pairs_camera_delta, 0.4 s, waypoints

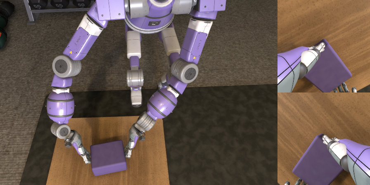R -204 283 1173, 92 14 36, -34 75 57, 28, tips 56 104 74, 26 143 97, 5 151 104, -18 145 98. L -115 272 1171, -94 33 9, -29 -62 -73, 30, tips 56 -104 74, 27 -144 97, 3 -153 102, -18 -145 97. Camera 1233, -2 -65 -76

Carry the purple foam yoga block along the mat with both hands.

R: position x=-10 y=-1 z=-1 rotation rx=+0.6 ry=+0.7 rz=-1.0 grip=-1 thumb thumb_x=+1 thumb_y=+0 thumb_z=+0 index index_x=+0 index_y=+0 index_z=+0 middle middle_x=-1 middle_y=-3 middle_z=+2 ring ring_x=+0 ring_y=+2 ring_z=-3 | L: position x=+10 y=-6 z=-1 rotation rx=-0.6 ry=-1.8 rz=+1.6 grip=-4 thumb thumb_x=+1 thumb_y=+0 thumb_z=+0 index index_x=+0 index_y=+0 index_z=+0 middle middle_x=+1 middle_y=+8 middle_z=+8 ring ring_x=+0 ring_y=+1 ring_z=+1
